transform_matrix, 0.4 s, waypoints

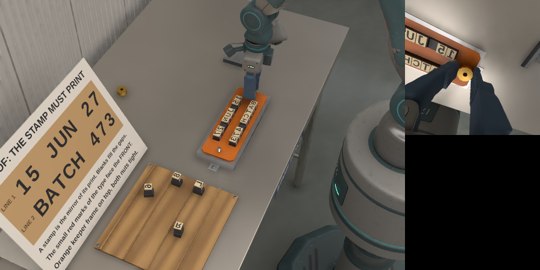R 412 -211 52, 0 0 -100, -18 -98 0, 30. Base. Camera 446 913 1129, 6 -65 -76, -100 -10 0
matrix: 0.984 -0.180 0.001 0.412 -0.180 -0.984 0.001 -0.211 0.000 -0.001 -1.000 0.052; gripper: 0.030
base: 0.000 0.000 0.000

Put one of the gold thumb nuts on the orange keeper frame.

matrix: 0.992 -0.128 0.001 0.412 -0.128 -0.992 0.005 -0.211 0.001 -0.005 -1.000 0.061; gripper: 0.039
